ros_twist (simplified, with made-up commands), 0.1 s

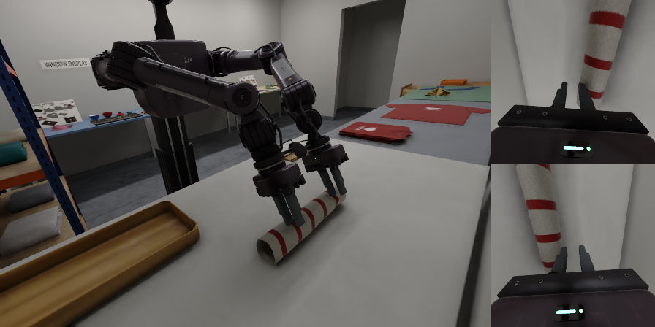R 737 -92 948, 45 3 -89, 89 0 45, 23. L 733 107 931, 48 0 -88, -88 0 -48, 22. Base. Camera 987 -417 1273, -71 58 -40, 66 75 -8

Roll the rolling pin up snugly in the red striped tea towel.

right_twist: {linear: {x: -0.106, y: 0.164, z: -0.004}, angular: {x: 0.35, y: 0.30, z: 0.16}}
right_gripper: {position: 0.060}
left_twist: {linear: {x: 0.000, y: 0.000, z: 0.000}, angular: {x: 0.00, y: 0.00, z: 0.00}}
left_gripper: {position: 0.023}
cmd_vel: {linear: {x: 0.000, y: 0.000}, angular: {z: 0.00}}
